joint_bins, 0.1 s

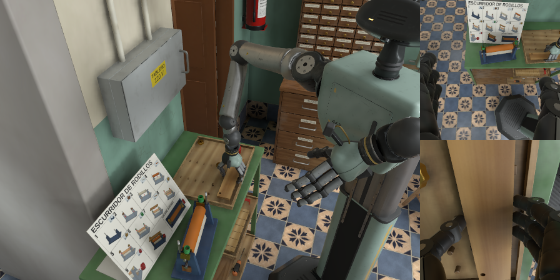R joints 44 85 -107 107 -28 -19 -28, 225 -480 32, 0 0 -100, -64 77 0, 57, tips 0 -39 145, 23 36 147, 0 36 147, -23 36 146. L joints 103 62 -54 142 -71 17 -143, 415 88 621, 40 -62 -68, -85 -53 -2, 126, tips 0 76 145, 23 -74 147, 0 -74 147, -23 -74 147. Torso joints 940. Base. Camera 890 467 1195, -39 -67 -63, -85 53 -3

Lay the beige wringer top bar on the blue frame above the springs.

128 128 128 128 128 128 128 80 128 136 125 128 124 127 128 124 127 128 124 127 128 128 128 128 128 128 128 255 128 128 128 128 128 128 128 128 128 128 128 128 128 128 128 128
